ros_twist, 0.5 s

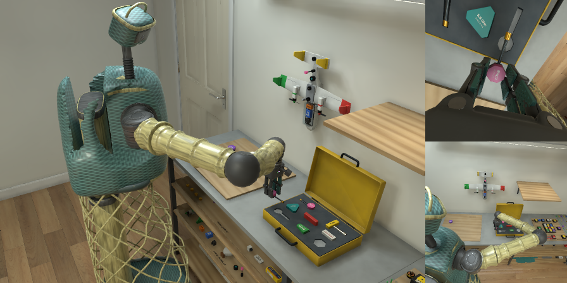R 637 -259 129, 0 0 -100, -91 -40 0, 34. Base. Camera 80 -1703 1188, 17 87 -46, 98 -20 -2

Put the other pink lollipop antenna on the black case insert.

twist: {linear: {x: 0.026, y: -0.088, z: -0.030}, angular: {x: 0.01, y: -0.01, z: -0.15}}
gripper: {position: 0.000}
cmd_vel: {linear: {x: 0.000, y: 0.000}, angular: {z: 0.000}}
